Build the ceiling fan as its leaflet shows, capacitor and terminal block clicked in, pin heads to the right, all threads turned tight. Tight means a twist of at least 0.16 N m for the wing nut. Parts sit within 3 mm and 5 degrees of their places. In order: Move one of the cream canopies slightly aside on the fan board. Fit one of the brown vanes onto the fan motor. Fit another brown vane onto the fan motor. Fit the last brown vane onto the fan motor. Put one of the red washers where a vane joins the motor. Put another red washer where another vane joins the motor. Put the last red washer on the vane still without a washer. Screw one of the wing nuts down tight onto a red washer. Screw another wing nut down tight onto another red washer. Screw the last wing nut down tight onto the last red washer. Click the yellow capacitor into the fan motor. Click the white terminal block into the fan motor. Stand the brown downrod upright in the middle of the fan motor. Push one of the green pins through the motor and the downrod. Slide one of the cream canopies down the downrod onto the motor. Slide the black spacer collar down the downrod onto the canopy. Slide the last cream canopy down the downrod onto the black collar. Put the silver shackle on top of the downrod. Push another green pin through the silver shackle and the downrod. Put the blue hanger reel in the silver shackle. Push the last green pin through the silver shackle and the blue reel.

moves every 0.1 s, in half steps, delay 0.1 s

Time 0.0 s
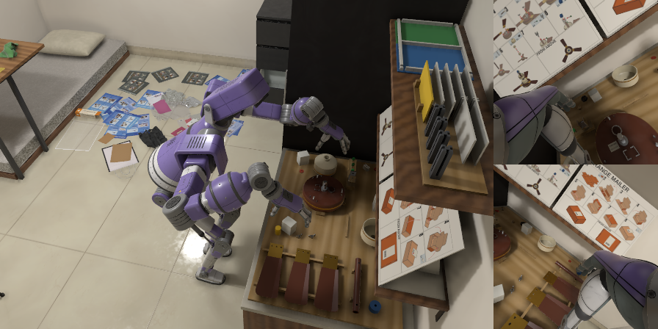C545 R532768454500600500598500483096t515488623i521606624m504606625r487607622e442753446 L584784555500600500402500517096t515512623i521394624m504394625r487393622e544784614

hold
B500498502
B500493507
B500486513
B500479519
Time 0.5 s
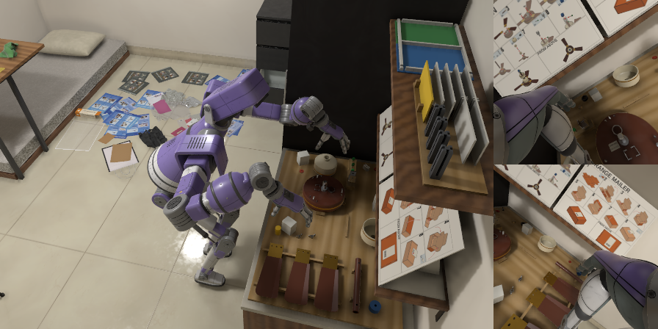C545 R533768454500600500599500484096t515488623i521606624m504606625r487607622e443753445 L584784555500600500401500516096t515512623i521394624m504394625r487393622e544784614

B501473524
B501469528
B501467530
B501466531
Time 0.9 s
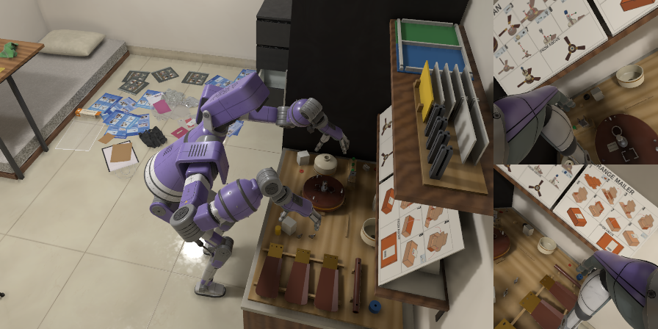C545 R541768449500600500600500491096t515488623i521606624m504606625r487607622e450753435 L583784554500600500400500509096t515512623i521394624m504394625r487393622e539784610

B500468529
B500470526
B501475523
B501479519
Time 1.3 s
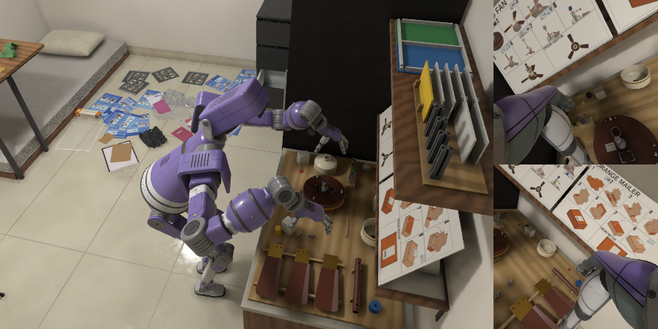C545 R549768444500600500600500500096t515488623i521606624m504606625r487607622e460753422 L582784552500600500400500500096t515512623i521394624m504394625r487393622e534784605

B500486513
B500494506
hold
hold
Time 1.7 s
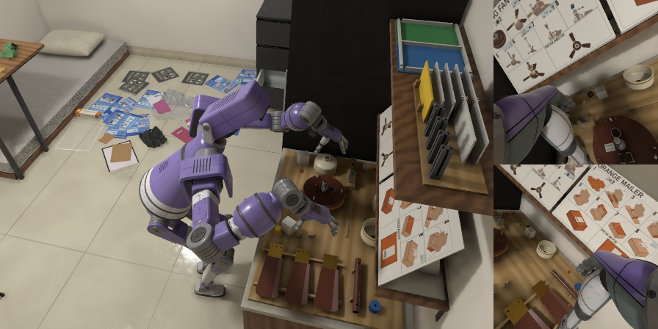C545 R552768443500600500600500503096t515488623i521606624m504606625r487607622e466753417 L582784552500600500400500497096t515512623i521394624m504394625r487393622e531784602

hold
hold
hold
hold
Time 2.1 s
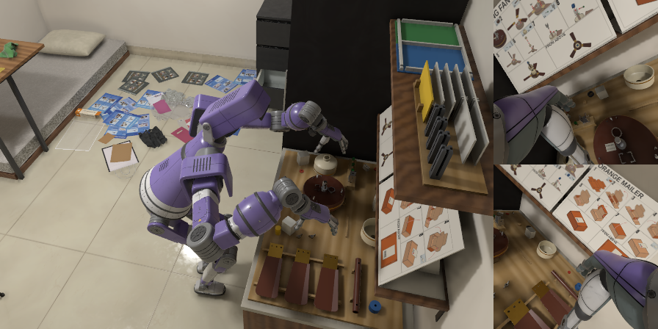C545 R552768443500600500600500503096t515488623i521606624m504606625r487607622e466753417 L582784552500600500400500497096t515512623i521394624m504394625r487393622e531784603

hold
Rm500497500
Ri498500500m500480498r500487501
Ri496500500m501453483r500460494
Ri495500500m502444459r502439468
Rm502461454r503450451
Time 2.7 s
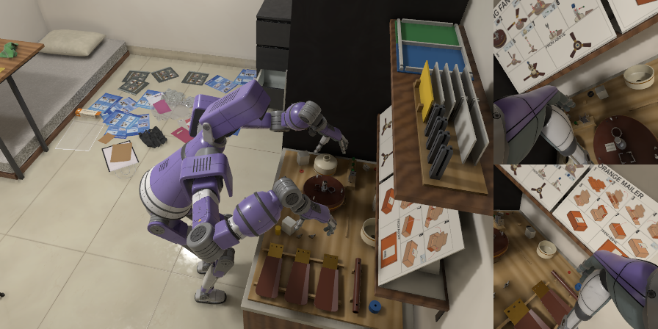C545 R552768443500600500600500503085t515488623i518605624m505570616r487577620e466753417 L582784552500600500400500497096t515512623i521394624m504394625r487393622e531784603

Ri498500500m501485468r503476453
Rm501497487
Rm500500496r500500491
Rt500501500i500499500r500500497
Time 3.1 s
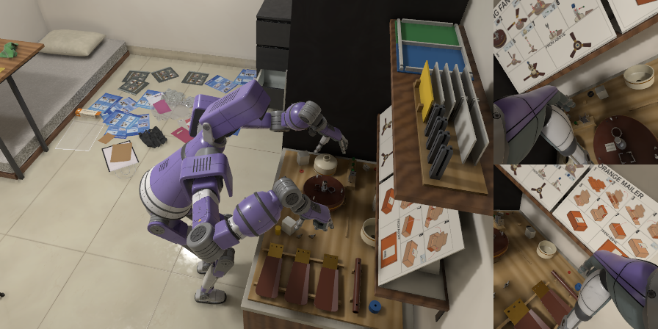C545 R552768443500600500600500503072t515488623i516605624m506543575r490540567e466753417 L582784552500600500400500497096t515512623i521394624m504394625r487393622e531784603

R489508496508496502500t500506501i500493501m500500499r500500499 L508502486492502498500e500496504
R473520492519490503500t500512501i500489501 L516506466481502497500e500494509
R462528495527484505500t500515501i500486501 L525508441469504494500e499496511
R458530507533482506500t500513500i500486500 L531510421454508493500e498508508
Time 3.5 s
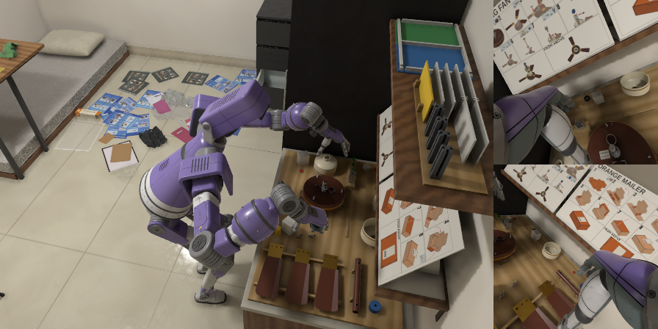C545 R548771443498600509600501508058t515497624i516596625m506544574r490540566e466761416 L585785547502600491400502498096t515512623i521394624m504394625r487393622e531784603

R461524522535482507500t500513500i500487500 L522504421443510496500e493532501
R468518537532484508500 L506498430438510501500e488554493
R476512562531486510500t501522498i501481498m500500499r500500499 L486490451441510504500e482560499
R482508588533488511500t500502500i500497500m500500501r499500500 L467488473447512510500e478560511
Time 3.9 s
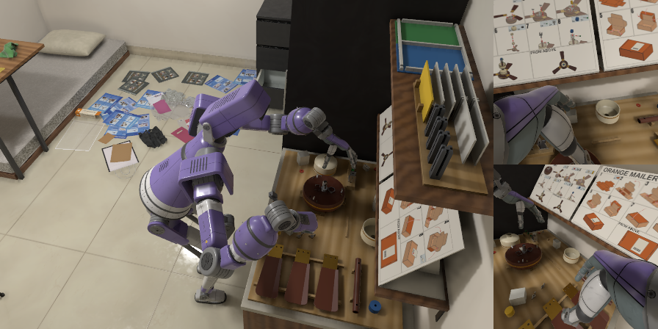C545 R540775450491594533598502521036t515512624i516581625m506544574r490540566e472783417 L588785529501587451400504504096t515512623i521394624m504394625r487393622e530789603

R494504604531490510500t500502500i500496500m500500501r499500500 L456488497459512512500
R503502616529492509500t499495501i499506501r500500501 L450490512468510512500
R511502618526496507500 L436490526471512516500
R518504617521498507500e517472498 L418494542471514520500
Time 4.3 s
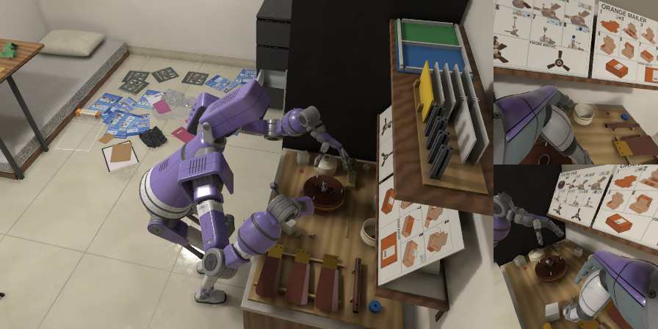C545 R539776473481584551596504528029t515516624i515576625m506544575r490540566e474786418 L578781528490569428401498512096t515512623i521394624m504394625r487393622e525800607

R526506616518500505500m500500499e542486507 L407500554477514522500
R529508618517502502500e572518523 L402506563481514522500
R535512617515504501500e590540540 L403516566486514522500
R537516616512504502500 L403522570490514522500
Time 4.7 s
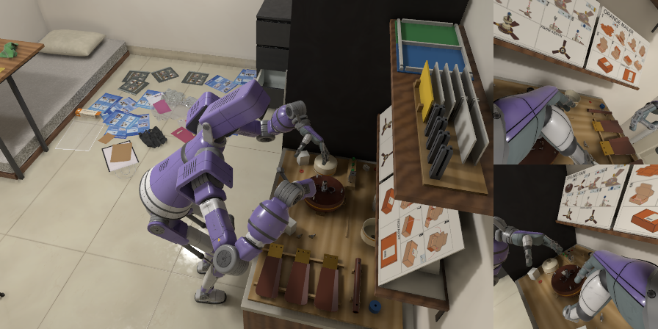C545 R543777499478576561596504529030t515516625i515578625m506544574r490540566e483784420 L557781539474553419404486522096t515512623i521394624m504394625r487393622e516811617

R541518613511506501500 L406530572495512522500
R542524612509506500500 L408538573497510521500
R544528608507508499500 L412544570498508520500
R548532604504508500500 L414550570501508519500e407532550
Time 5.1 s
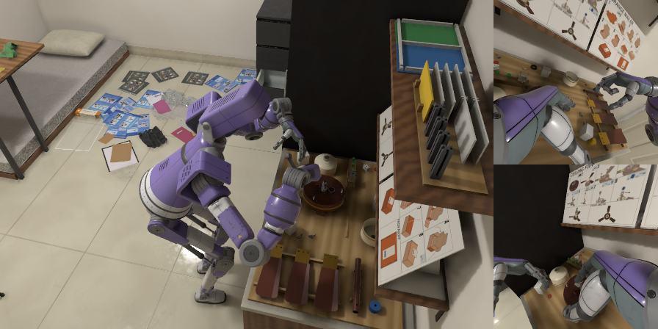C545 R552782523479571567596504526030t515516625i515578625m506544574r490540566e503793433 L536787554461544419408473530096t515512623i521394624m504394625r487393622e500819630

R552538606504508500500 L416558571504508518500e396528544
R554542602504510497500 L421562571506506519500e388522539
R556546599504512497500 L422568569508504518500e381518531
R557550592501512498500 L426572565509504516500e381516517
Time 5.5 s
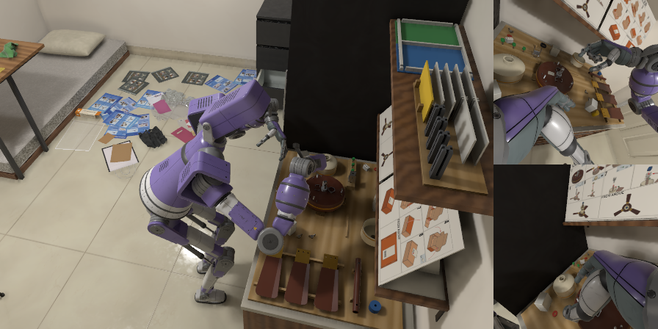C545 R562790546483569570598503521030t515516625i515578625m506544574r490540566e516799450 L518800569453540421414460532096t515512623i521394624m504394625r487393622e477825639

R559556589499512497500 L432578563510502515500e375502516
R561560585499512497500 L434582562510502515500e372488517
R560564583500512496500 L436586559513500514500e377476513
R562568579500512496500 L439590558514500512500e385470506
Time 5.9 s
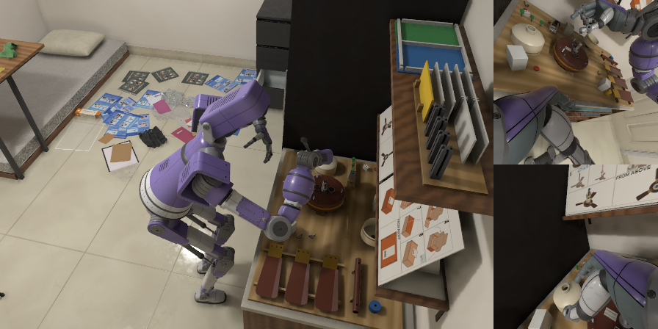C545 R575802566488569571599503513030t515516625i515578625m506544574r490540566e524804467 L502816582448539424419449529096t515512623i521394624m504394625r487393622e450826642

R559568571497512496500 L443590555514500512500
R557568563496512498500 L446594553516498513500e416478484
R547558548497510496500 L448598549517498511500e424466493
R535544533499508497500 L451602548518498510500e436466492
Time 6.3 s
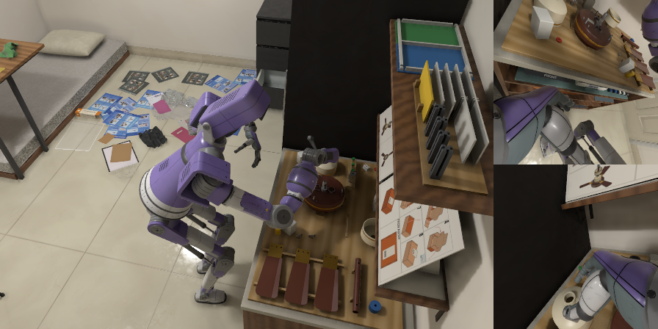C545 R586815581495570571600501506030t515516625i515578625m506544574r490540566e526808484 L490837594445542427424439522096t515512623i521394624m504394625r487393622e427821641

R519526515498506499500 L455602546519498508500
R509510505 L456602542519496508500
R503504499 L460606540519496508500
L463606539519496508500
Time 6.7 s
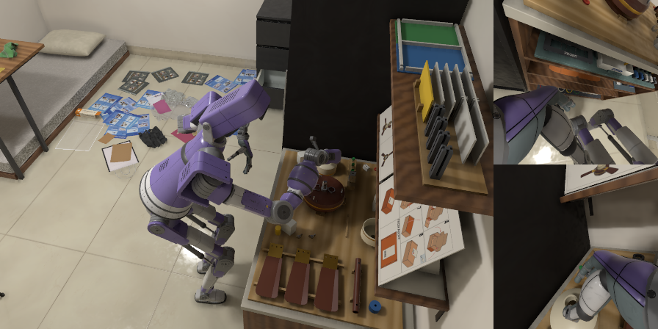C545 R590820585497571571600500503030t515516625i515578625m506544574r490540566e526809490 L480859604444547432428432512096t515512623i521394624m504394625r487393622e415816637

L466606538519496506500
L467608535519496506500
L469608531519496506500
L471612532522498505500
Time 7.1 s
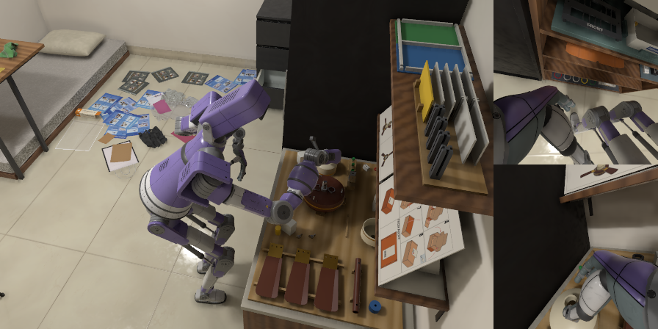C545 R590820585498571571600500503030t515516625i515578625m506544574r490540566e526809490 L472883612443552436432427501096t515512623i521394624m504394625r487393622e413817634

L475606530520498504500e508528477
L477602526519496503500
L482582520517498502500
L488556514512498502500
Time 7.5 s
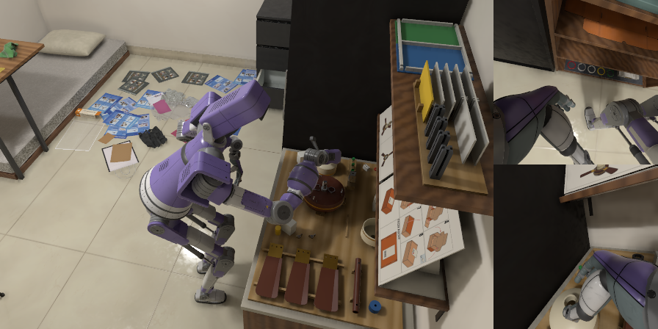C545 R590820585498571571600500503030t515516625i515578625m506544574r490540566e526809490 L467906618442558442435425489096t515512623i521394624m504394625r487393622e415823630

L493532510
L496512503503500499500
L500502500
hold
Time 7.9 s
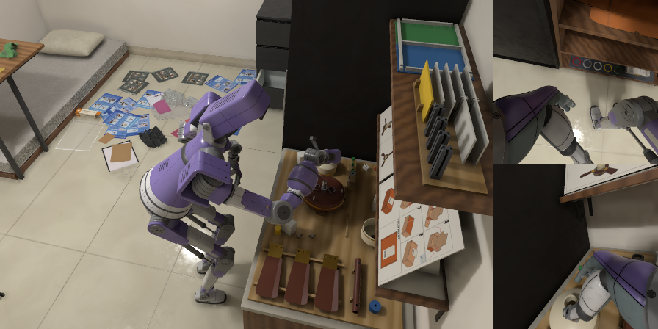C545 R590820585498571571600500503030t515516625i515578625m506544574r490540566e526809490 L465912620442560445435425486096t515512623i521394624m504394625r487393622e417825628

hold
hold
R499514506
R500530513
R500536516
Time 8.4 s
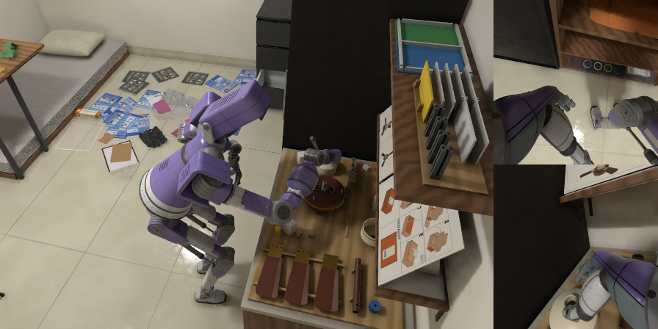C545 R590821585498571571600500503030t515516625i515578625m506544574r490540566e526810490 L465912620442560445435425486096t515512623i521394624m504394625r487393622e416825628

R500532512
R499530511
R500524509
R499512506
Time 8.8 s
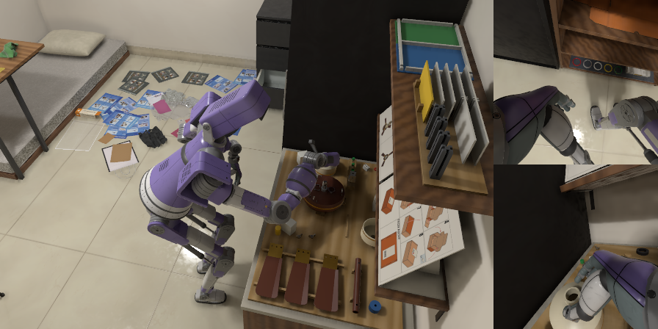C545 R590828588498571571600500503030t515516625i515578625m506544574r490540566e524812493 L465912620442560445435425486096t515512623i521394624m504394625r487393622e416825628

R501504503
hold
hold
Rt500504500i500497500
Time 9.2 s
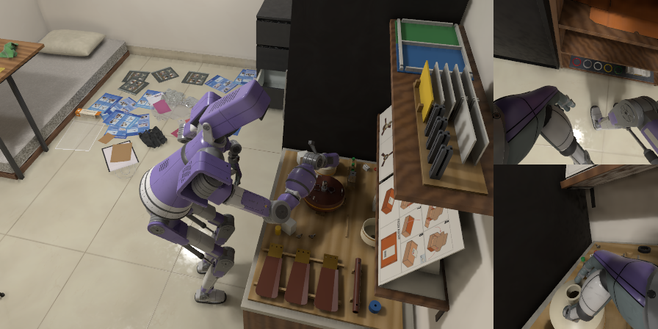C545 R590830589498571571600500503030t515516625i515578625m506544574r490540566e524813494 L465912620442560445435425486096t515512623i521394624m504394625r487393622e416825628

Rt500506500i500495500
Ri500495500
Rt500505500i500495500
Rt500505500i500495500
Rt500505500i500495500
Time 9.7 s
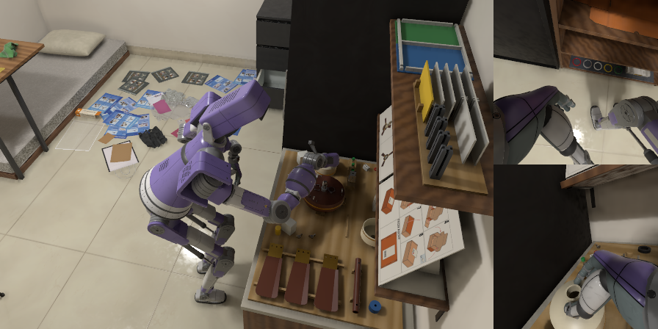C545 R590829589498571571600500503022t515521625i515573625m506543574r490540566e524813494 L465912620442560445435425486096t515512623i521394624m504394625r487393622e416825628

Rt500505500i500495500
Rt500501500i500499500
Rt500506499i500495499r500500499
Rt501510497i501490497m500500497r500500497
Rt501514496i502487496
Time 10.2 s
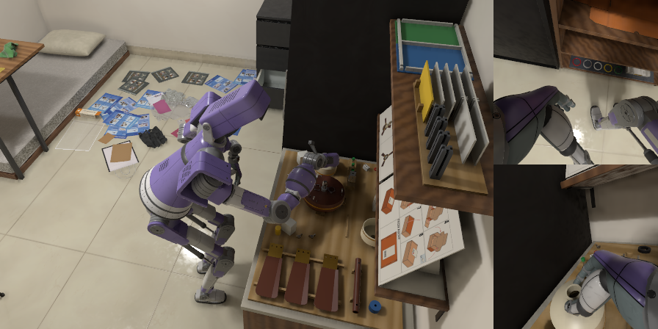C545 R590829589498571571600500503017t515524625i515569626m506543574r490540566e524813494 L465912620442560445435425486096t515512623i521394624m504394625r487393622e416825628

Rm500500497r500500497
Rt500514497i501487497m500500497r500500497
Rm500500497r500500497
Rm500500497r500500497
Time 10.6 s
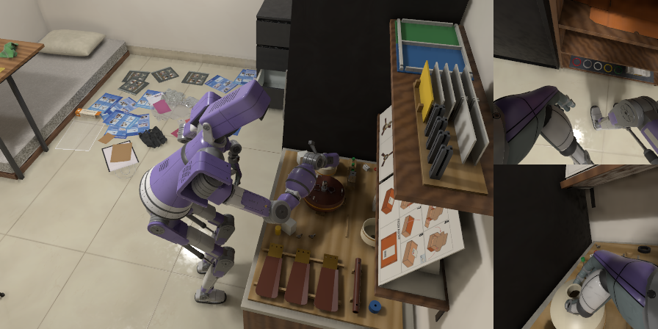C545 R590830589498571571600500503015t516526624i516568625m506544570r490540562e524813494 L465912620442560445435425486096t515512623i521394624m504394625r487393622e416825628

R499498497
R499480493m500500497r500501497
R502464488
R516472495
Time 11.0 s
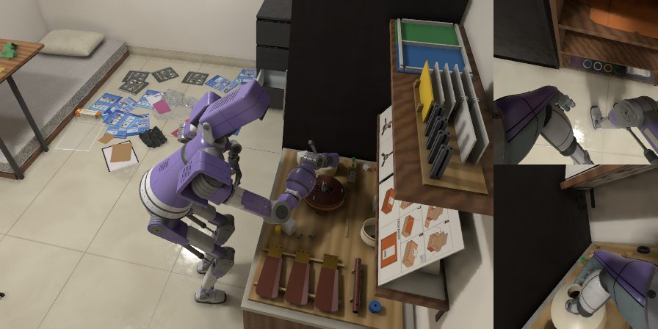C545 R590828588498571571600500503015t515526624i515568625m506544567r490540559e524813493 L465912620442560445435425486096t515512623i521394624m504394625r487393622e416825628

R531490506t501512497i502488497m500501498r500501498
R534504514t501507499i502493499m500501498e514476521
R532508513m500501499r500502499e511480522
R519506508i501493499r500501501
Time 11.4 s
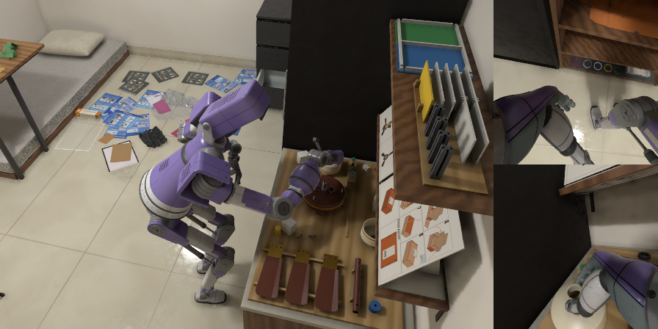C545 R595825589497571571600500503016t515526624i515568625m506544564r490542556e526808495 L465912620442560445435425486096t515512623i521394624m504394625r487393622e416825628

R505502503m500500501
hold
hold
R500510500499500502500m500500501
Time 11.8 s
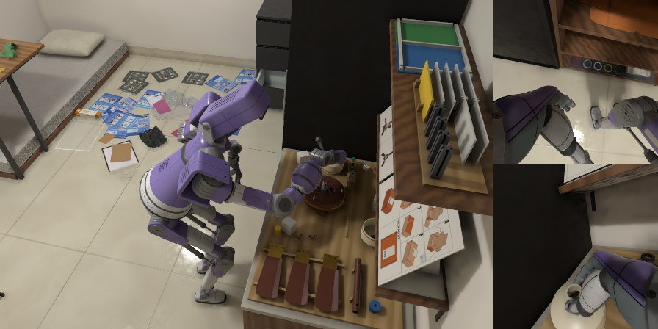C545 R597826590498571571600500503016t515525625i515569626m506545564r490543557e527807497 L465912620442560445435425486096t515512623i521394624m504394625r487393622e416825628

R500518500
R500518500501500503500
R500514500
R500508500500500500500
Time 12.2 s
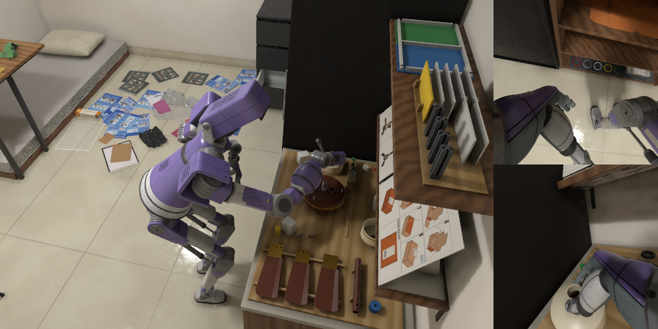C545 R597828590497571570600502503016t515525625i515569626m506545565r490543557e526808498 L465912620442560445435425486096t515512623i521394624m504394625r487393622e416825628

hold
hold
Rt500504499i500496499
Rt500501500i500499500
Rt500499500i500501500
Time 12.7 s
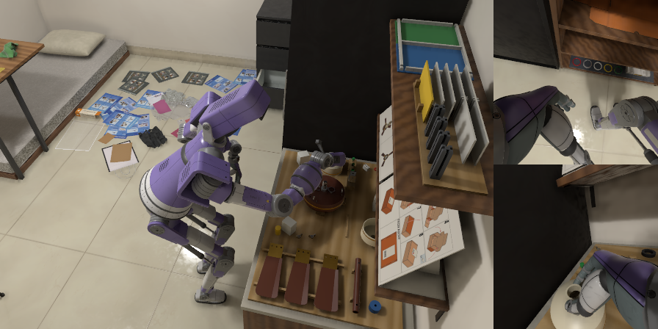C545 R597829590497571571600501503017t515525625i515569626m506545565r490543557e526808498 L465912620442560445435425486096t515512623i521394624m504394625r487393622e416825628

Rt500498500i500502500
Rt500498500i500502500
Rt500497500i500503500
Rt500494500i500505500m500499503r500499503
Rt500495500m500499505r500499505
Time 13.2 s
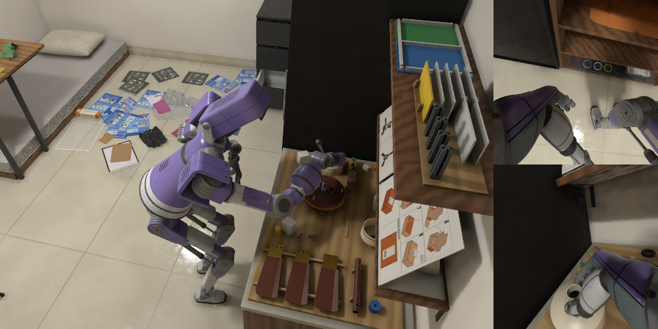C545 R597829590497571570600502503022t515522625i515572626m506545565r490543557e526808498 L465912620442560445435425486096t515512623i521394624m504394625r487393622e416825628

Rt500497500m500499507r500499505
Rr500499505
Rm500500504r500499504
Rt501501500
